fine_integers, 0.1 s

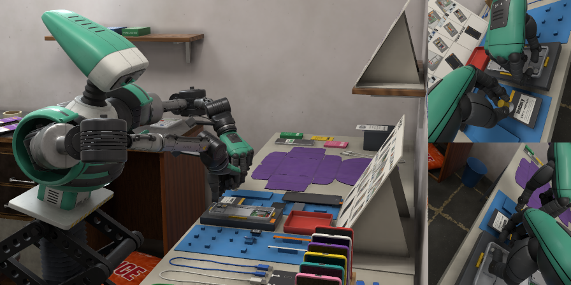R 450 27 39, 0 7 -100, 0 100 7, 6, tips 18 31 107, 18 61 108, 7 43 68, -10 42 61, -22 40 55. L 469 115 68, 4 -4 -100, -73 68 -6, 4, tips 15 -36 125, 25 -55 126, 6 -56 125, -10 -43 56, -22 -42 51. Base. Camera 907 -1483 614, -29 92 -25, 96 29 -2
45046,2681,3911,24,-31393,-1160,597,1772,3102,10682,1802,6053,10772,662,4344,6787,-1013,4163,6057,-2165,4043,5457,46909,11519,6818,-12420,28615,-818,448,1514,-3618,12469,2457,-5502,12560,636,-5631,12515,-1020,-4286,5619,-2222,-4206,5108,0,0,0

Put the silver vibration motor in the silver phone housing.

45079,2429,6370,-254,-31400,-1096,732,1776,3064,10688,1766,6227,10770,663,4342,7156,-1016,4021,6319,-2165,3946,5849,46595,11353,4945,-12528,28660,-860,0,1616,-4795,12084,2253,-4791,12305,628,-5029,12316,-1034,-4321,5657,-2186,-4220,5121,-10,3,-1
